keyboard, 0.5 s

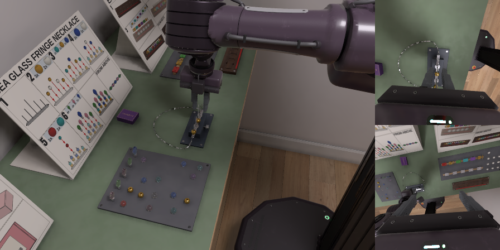R 9 364 982, 0 100 0, 35 0 94, 110. L 42 655 782, 0 100 0, 96 0 -27, 21. Camera 724, 0 68 73, 100 -1 0

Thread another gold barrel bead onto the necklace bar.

L> a11 r52 s80
